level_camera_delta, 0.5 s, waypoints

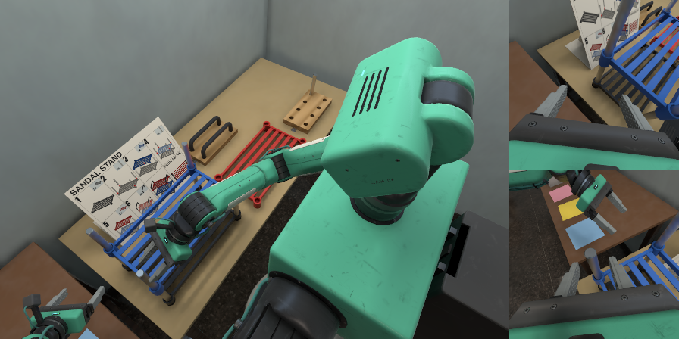R -270 758 227, -64 61 -47, -60 -1 80, 50. L -469 841 184, -4 65 76, 100 -1 6, 90. Base. Camera 1074, 0 82 58, 100 0 0

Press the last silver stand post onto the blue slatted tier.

R509494509501500500500 L500500500500500500500 B500500500
